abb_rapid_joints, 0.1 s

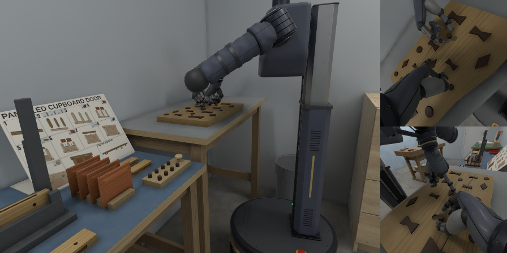R joints 81 42 -112 78 145 -74 -61, 413 -175 887, -64 3 -77, 2 100 1, 18, tips 15 24 124, 15 70 125, 7 43 74, -10 40 66, -21 40 59. L joints 58 17 -84 121 47 -97 72, 324 -24 889, -34 17 -92, -84 39 38, 12, tips 35 -75 98, 21 -42 64, 7 -161 91, -10 -37 59, -22 -37 54. Torso joints 724. Base. Camera 93 1173 1133, 30 -91 -27, -95 -30 -5
T_ROB_R: MoveAbsJ [80.7,42.3,-112.1,78.0,144.9,-74.0,-60.8], vmax, fine, tool0;
T_ROB_R: g_MoveTo 17.8;
T_ROB_R: Set_thumb [14.8,23.5,124.2];
T_ROB_R: Set_index [15.1,69.7,125.0];
T_ROB_R: Set_middle [6.7,43.0,73.6];
T_ROB_R: Set_ring [-9.5,40.4,65.9];
T_ROB_R: Set_little [-20.9,39.5,59.3];
T_ROB_L: MoveAbsJ [58.3,17.0,-84.4,120.8,47.5,-97.5,71.7], vmax, fine, tool0;
T_ROB_L: g_MoveTo 11.8;
T_ROB_L: Set_thumb [34.8,-75.0,97.7];
T_ROB_L: Set_index [20.5,-42.4,64.1];
T_ROB_L: Set_middle [7.0,-161.3,90.7];
T_ROB_L: Set_ring [-9.5,-37.4,59.1];
T_ROB_L: Set_little [-22.0,-37.2,54.4];
Set_torso [723.6];
Set_base [0.0,0.0,0.0];

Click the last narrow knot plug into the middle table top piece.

T_ROB_R: MoveAbsJ [80.7,42.1,-112.1,77.7,145.0,-74.2,-60.8], vmax, fine, tool0;
T_ROB_R: g_MoveTo 17.5;
T_ROB_R: Set_thumb [14.9,24.3,124.3];
T_ROB_R: Set_index [15.1,68.8,124.9];
T_ROB_R: Set_middle [5.8,43.1,73.3];
T_ROB_R: Set_little [-21.5,39.6,58.7];
T_ROB_L: MoveAbsJ [57.9,16.9,-84.1,119.0,50.4,-97.4,70.0], vmax, fine, tool0;
T_ROB_L: g_MoveTo 0.0;
T_ROB_L: Set_thumb [32.7,-77.8,94.6];
T_ROB_L: Set_index [20.1,-41.5,64.0];
T_ROB_L: Set_middle [2.9,-144.3,110.7];
T_ROB_L: Set_ring [-9.5,-37.5,59.2];
T_ROB_L: Set_little [-21.7,-37.2,55.0];
